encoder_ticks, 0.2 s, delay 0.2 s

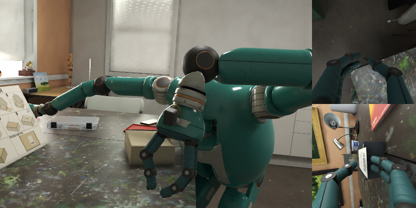R joints 81 90 -107 42 1 -20 -36, 518 -927 828, 51 -82 -26, -20 18 -96, 32, tips 0 -25 146, 12 24 147, -12 23 147. L joints 132 78 -92 94 -86 72 -27, 635 270 931, 37 -1 -93, 29 -95 13, 14, tips 0 16 145, 12 -15 146, -12 -15 147. Torso joints 342. Base. Camera 965 569 1144, -71 -69 -15, -71 71 6
2964,3076,829,2520,2060,1815,1635,32,0,-25,146,12,24,147,-12,23,147,3550,2940,1000,3118,1065,2872,1741,14,0,16,145,12,-15,146,-12,-15,147,342,0,0,2048

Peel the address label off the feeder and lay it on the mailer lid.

2940,3027,832,2421,2068,1865,1648,31,0,-26,145,12,24,147,-12,24,147,3549,2939,1000,3117,1065,2872,1741,14,0,17,146,12,-15,147,-12,-15,147,342,0,0,2048
